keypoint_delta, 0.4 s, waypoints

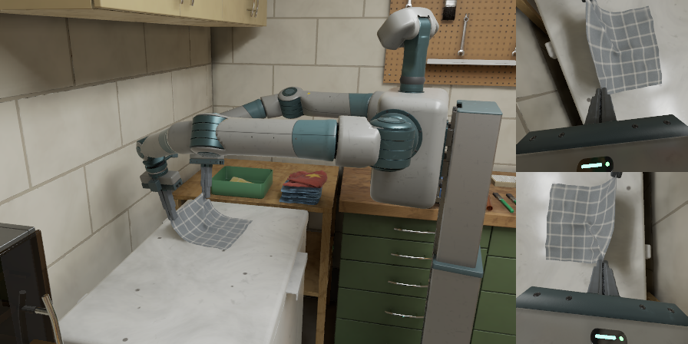R -197 584 1540, -2 96 -29, -92 10 39, 2. L -287 584 1336, 18 97 17, 91 -10 -41, 2. Base. Camera 665, 0 30 95, 100 -1 0

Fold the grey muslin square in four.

R509493497496501501505500498 L514493495489502504497500500 B500500500
